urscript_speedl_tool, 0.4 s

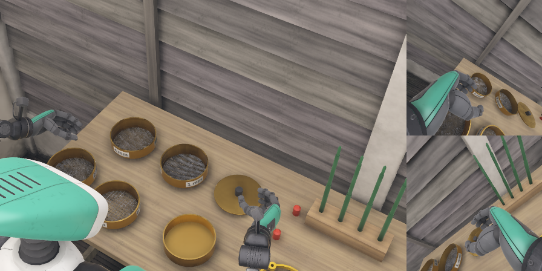R 152 1248 907, -43 30 85, 90 11 42, 43, tips 15 18 124, 21 76 126, 4 77 125, -12 77 122, -27 80 110. L -353 1281 1160, 88 46 -12, -3 -20 -98, 43, tips 15 -18 124, 21 -76 126, 4 -77 125, -12 -78 122, -27 -80 110. Camera 1457, 1 74 67, 100 -2 0

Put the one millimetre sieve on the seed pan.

speedl(in_tool([0.010, 0.019, 0.242, 0.19, -0.52, -0.02]), a=5) # right
rq_move(167) # right
set_thumb([0.000, -0.002, 0.000]) # right
set_index([0.000, -0.004, 0.000]) # right
set_middle([0.000, -0.008, 0.000]) # right
set_ring([0.000, -0.007, 0.000]) # right
set_little([0.001, -0.016, 0.000]) # right
speedl(in_tool([-0.116, -0.076, -0.037, 0.32, -0.53, -0.34]), a=5) # left
rq_move(188) # left
set_thumb([0.000, -0.003, 0.000]) # left
set_index([0.000, 0.007, 0.000]) # left
set_middle([0.000, 0.007, 0.000]) # left
set_ring([0.000, 0.008, 0.000]) # left
set_little([0.001, 0.009, 0.000]) # left
